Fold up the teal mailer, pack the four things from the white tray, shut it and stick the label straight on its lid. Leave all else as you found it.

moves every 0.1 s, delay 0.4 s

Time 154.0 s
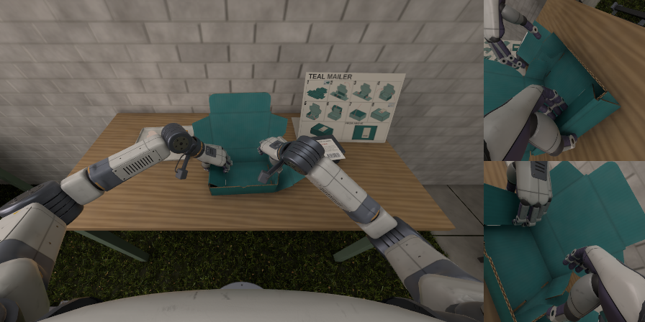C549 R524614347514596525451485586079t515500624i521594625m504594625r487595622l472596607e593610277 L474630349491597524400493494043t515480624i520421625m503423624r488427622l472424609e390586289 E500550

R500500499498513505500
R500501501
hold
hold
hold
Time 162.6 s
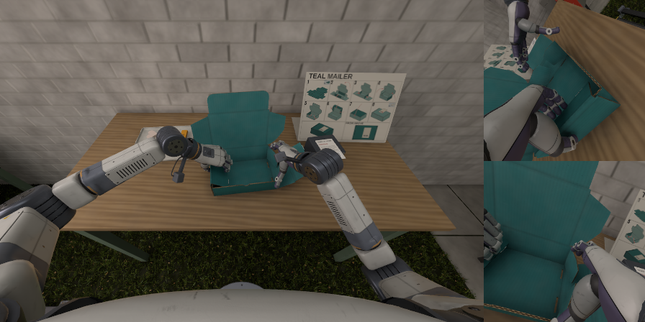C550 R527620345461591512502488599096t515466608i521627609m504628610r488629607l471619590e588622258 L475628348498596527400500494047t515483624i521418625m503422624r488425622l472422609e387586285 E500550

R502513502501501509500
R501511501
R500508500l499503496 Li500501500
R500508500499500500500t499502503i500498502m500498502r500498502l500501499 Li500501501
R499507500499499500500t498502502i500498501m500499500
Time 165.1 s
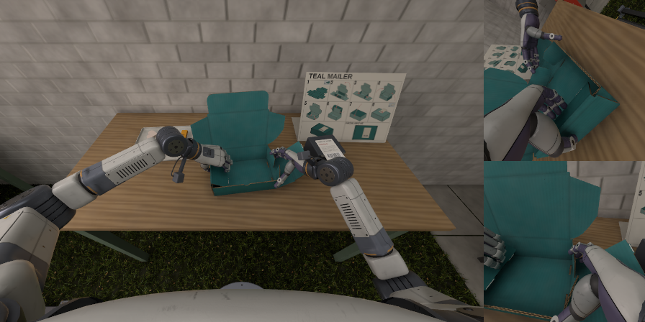C550 R528625346436576503501496600096t516476616i522619615m503623614r488619614l472615594e592622250 L475629348498596528400500494047t515482624i520418625m503422624r488424622l472422609e387586286 E500550

Rt500506502i499497502m501496502r500498501
Rt500507502i499496502m501495502r500498501l499501499
Rt500508503i499496503m501495503r500498502l500501500
Rt500507503i499496502m501495503r500498501
Rt501508503i499496502m501495503r500498502l499500500
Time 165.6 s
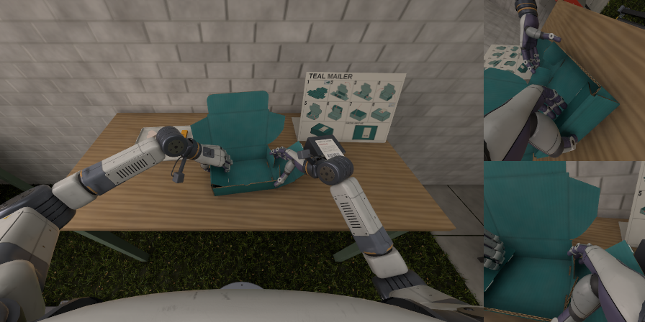C550 R528625346436576503501497600096t515479617i522616617m503620616r487616616l472610598e592622251 L475629348498596528400500494047t515482624i520418625m503422624r488424622l472422609e387586285 E500550

Rt501510503i499495502m501494503r500497502l500498501
R500501501t501510503i499495502m501494502 Li500501499
Rt500510503i499495502m500494502r500497501l500498502
Rt500511502i499495502m500495502r500497501l500498502
Rt500511502i499495502m500495502 Lt500497500i500501500
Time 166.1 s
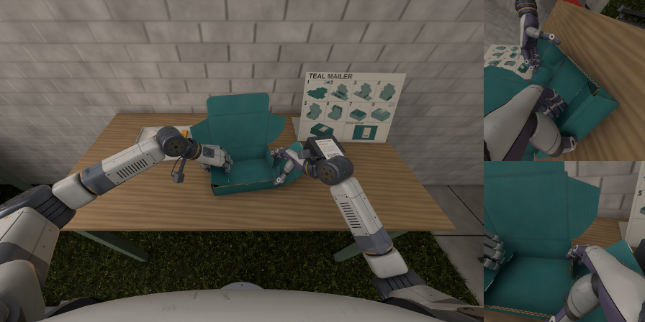C550 R528625346436576503501497600096t515486620i522611620m504616619r487613618l472610598e592622251 L475629348498596528400500494047t515483624i520419625m503422624r488424622l472422609e387586285 E500550

Rt501511502i499494503m500493503r500496502l500496502
Rt501511503i500492504m500491504r500493501l500494503 Lt500497501i500501501
Rt501504502i500496503m500494503
Rt501481497i500509498m500505500r500504499l500504498
Rt501475494i500511496
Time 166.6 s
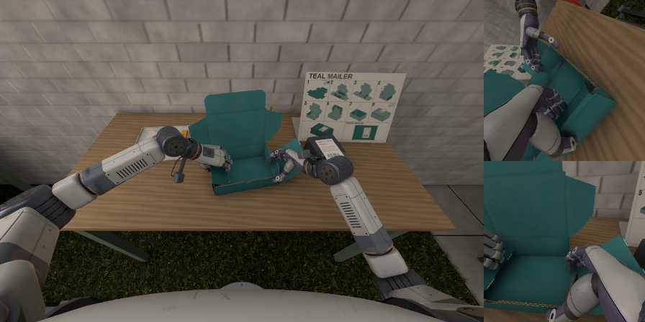C550 R529625346436576503501497600091t514499624i521602623m504608622r488609620l472606601e592622251 L475629348498596528400500494047t515483624i520418624m503422624r488424622l472422609e387586285 E500550

R500500500t500481495r500506499 Lt500497499
Rt500496498i500502499m500500501r500499500l501500500
R500489500502497498500t500514503i500487501m500488501r500487501l500489506 Li501502500
R500473501505491495500r500488501l500489506
R500469504510485492500t500510502i500489500m500488500r500487500
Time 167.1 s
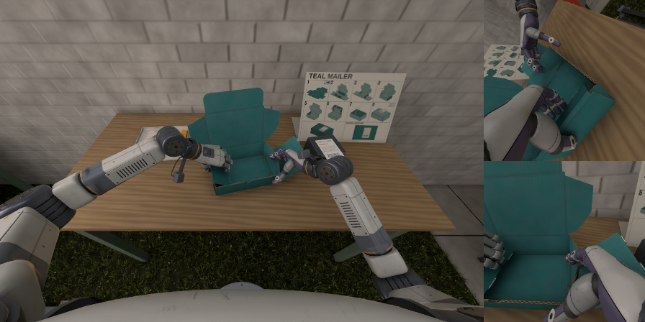C550 R528625346436576503501497600096t515489623i521605624m504607625r487608621l472606601e592622251 L475628348498596528400500494047t515482625i520418625m503422624r488425622l472422609e387586285 E500550

R501479506513480489500t500508501i500491499m500488500r500488500l501493503
R500490508515477487500t500514501i500489500m500488500r500488500l501492503
R500494509515476487500t500513500i500488500m500488500r500487500l500492502 Lt500498499
R500495508515476488500t500511500i500488500m500488500r500488500l500487501
R501496508516476488500t500510500i500488500m500488500r500488500l500488500 Lt499499499
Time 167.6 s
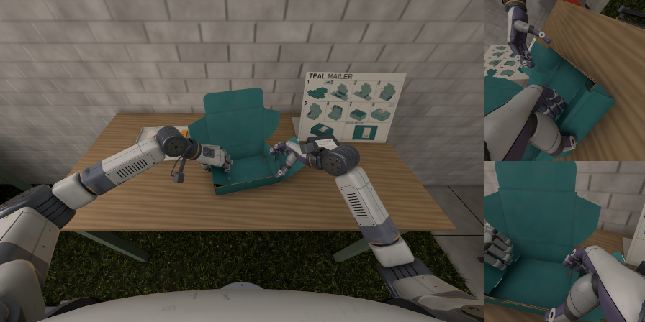C550 R529616347442581501485488598081t515496624i521591625m504595625r488594621l472596606e596618256 L475629348498596527400500494046t515482624i521418625m503422624r488424622l472422609e387586285 E500550

R500496508516476487500t500511500i500495500m500488500r500490500l500489500
R500496508516476487500t500510500i500495500m500495500r500495500l500496500
R500496507516476487500t500501500i500499500m500499500r500497500l500495500
R500497507515476487500t500506499i500493499m500497499 Lt500498500
R501497507516476487500t500504500i500499500m500498500
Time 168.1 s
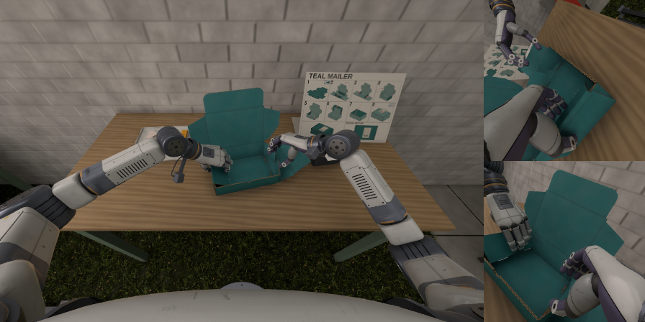C550 R530614351461592504443472577045t515514625i521572625m504575625r488575622l473578609e602610266 L475629348498596527400500494046t515482624i521418625m503422624r488424622l472422609e387586285 E500550

R501497507516476488500t500509498i500496499m500497499 Li500501499
R501498507516476487500t501517496i500492498m500495499
R500498507515476487500t500500501i500502500m500500501
R500498507515476487500t500495502m500501501 Lt500499501
R500500508516476487500t499491502
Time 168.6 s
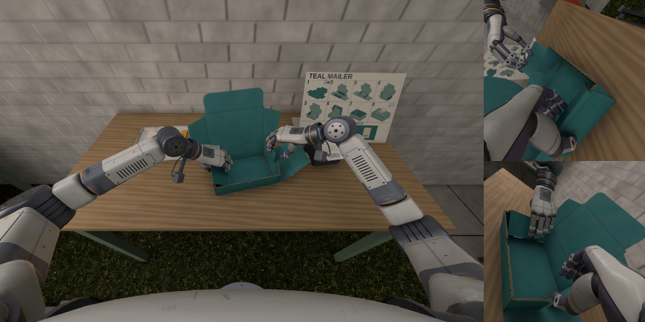C550 R530612355478596518411473537030t515524624i521568625m504569625r488570621l473572609e603603276 L475629348498596527400500494046t515482624i521418625m503422624r488424622l472422609e387586285 E500550

R500509512514478489500
R499521516512482490500t500499500i500499501r500499500l500499500 Li499502501
R498527517508488493500t500501500
R497524514t500502500i500499500m500499500
R498520511t500504499i500498499m500498499r500498500l500498500 Li500502500
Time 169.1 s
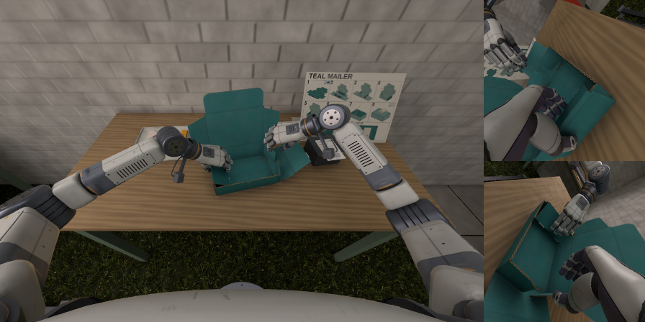C550 R531612360488592537401491491029t515525624i521569625m504569625r488570621l473572609e602597283 L475629348498596528400500494047t515482624i521418624m503422624r488424622l472422609e387586285 E500550

R498518509t500501500m500498500r500499500l500499500 Lt500498499
R498516508t500503500i500498500m500499500r500498500l500498500
R498515507t500506499i500496500m500499500r500496500l500496500
R498511505t500504500m500495500r500495500l500495500 Li501501500
Rt500503500i500496500r500495500l500495500
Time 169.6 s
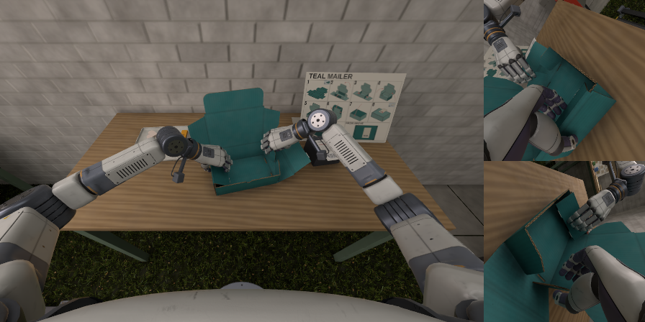C550 R530623368490589544403500476025t515527624i521567625m504568625r488568621l472571609e597598287 L475628348498596528400500494047t515482625i520419625m503422624r488424622l472422609e387586285 E500550

Ri500496500m500495500r500495500l500495500
Rt500502500m500495500r500495500l500495500
Rt500503500i501496500m500495500r500495500l500495500
Rt500503500i501496500m500495500r500499500l500495500
Rt500503500i500496500m500495500r500501500l500495500
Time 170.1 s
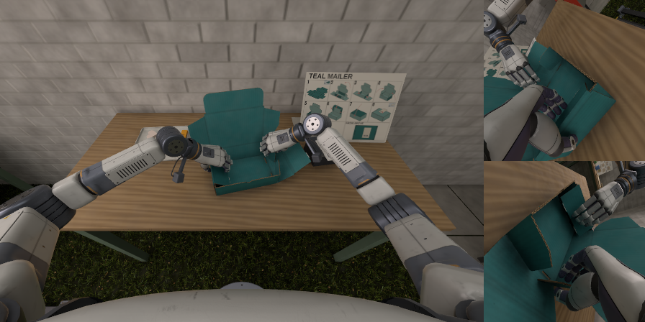C550 R529628370490589544403500477016t515532624i520563625m504563625r488563621l472565609e594599288 L475629348498596527400500494046t515482624i521419625m503422624r488424622l472422609e387586285 E500550

R501500500t500503500i500496500m500495500l500495500
Rt500504500i500496500m500499500l500495500 Lt499499500
Rt500499500i500495500
Rt500501500m500498499r500499500l501497500
Rt501512496i499495498m501494498r500498499l501498500 L500500500
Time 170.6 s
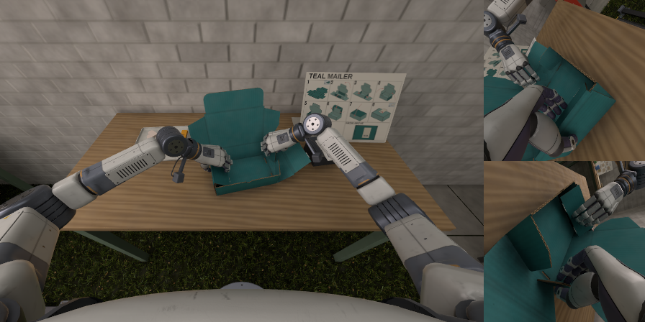C550 R529628370490589544403500477006t515535624i521557625m504556626r488560622l472557609e594599288 L475629348498596527400500494046t515482624i521418625m503422624r488424622l472422609e387586285 E500550

Rt502524491i499491495m501491496r500496499 Li500502499
Rt504530486i499488493m501489495r500495498
R500500496500502500500t504527487
R499500489500505500500i499486493m501488494l500499500 Lt501501500i500502500
R498500484501508500500t503525488
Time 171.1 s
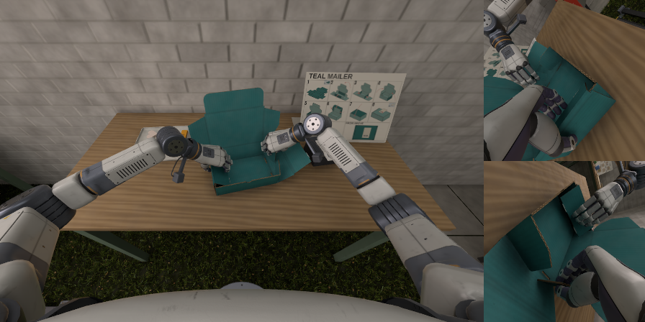C550 R529628370490589544403500477001t515537624i521551625m504556626r487560622l473552609e594599288 L475629348498596527400500494046t514482624i521418625m503422624r488424622l472422609e387586285 E500550

R497500481501509501500
R496501481502509501500
R495502482502508500500 Li499500501
R495505486503506500500
R496508489505504500500 Lt500498500
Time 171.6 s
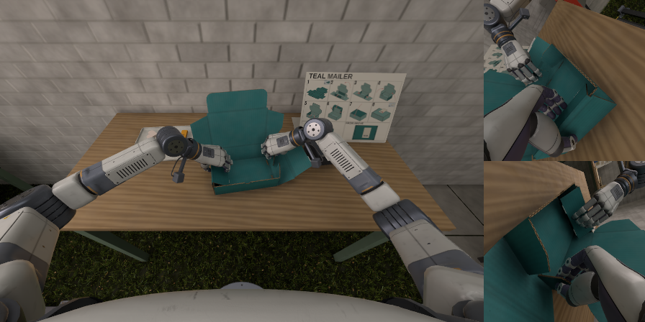C550 R529628365493589546401500484000t517540623i525551624m505554625r487557620l473551609e597601284 L475628348498596527400500494046t515482624i520419624m503422624r488424622l472422609e387586285 E500550

R497512491507502500500i494485493m499492496
R498514493507500500500 Li501500500
R499516495505499500500 Lt500497500
R500518496503499500500
R500518498t504528487i494489495
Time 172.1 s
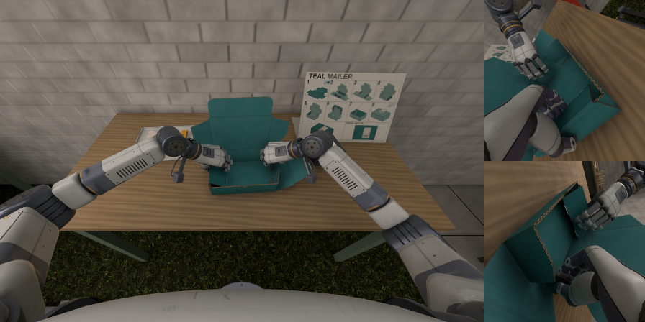C550 R527630358498585552400500496000t517540623i526552624m505552625r487555620l473550609e601605276 L475628348498596527400500494048t515484624i519419625m503422624r488425622l472422609e387586285 E500550

Lt500496500
R500514500l500498499
Ri496487494
hold
Lt501496499
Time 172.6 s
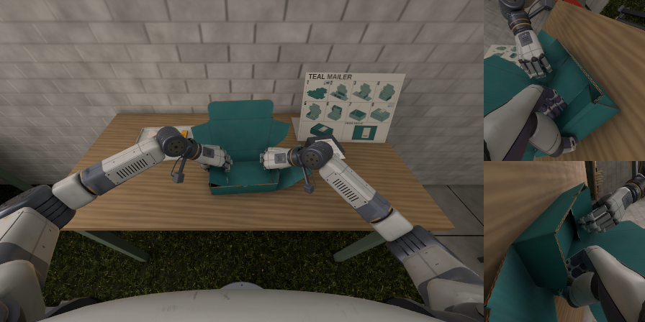C549 R527632358497580560400499496000t511539623i524551624m503552624r487555620l472551609e602607271 L474628348498596528400500494048t514484624i520418625m503422624r488424622l472422609e387586286 E500550

Lt501498499i500500499m500498500r500498500l500498500
L500499500500496503500t501499499i500498499m500497500r500497500l500497500
L498496498501490507500m500498500r500498500l500498500
L497495498502488506500t501506501i501495501m501496501r500492500l500493500
L496498499502489501500t500505501i501498501m501499501r500495500l500496500
L495501499501490497500t500510501i501494501m501493501r500491500l501494500
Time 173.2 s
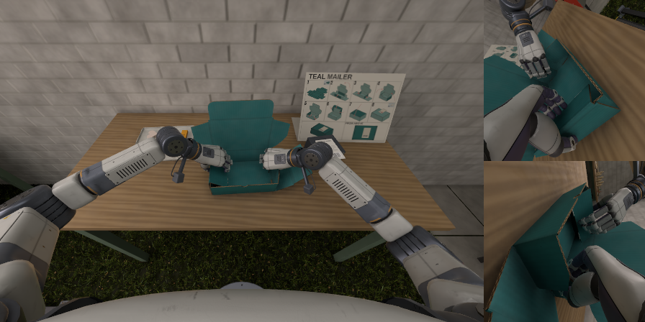C549 R527632357497580559400499495000t510540623i520552625m503552625r487555620l471550609e602607271 L475628348498596528400500494048t514483624i520418625m503422624r488424622l472422609e388586286 E500550

L495502498501490496500t500504500i500499500m500497500r500498500l500498500
L496502498502490496500t500508500i500495500m500491500r500493500l500493499
L497503497502490497500t500504500i500498500m500494500r500497500l500496499
L497503497502489497500t500508500i500493500m500491500r500493500l500494498
L497503496502488497500t500504500m500498500r500496500l500497499
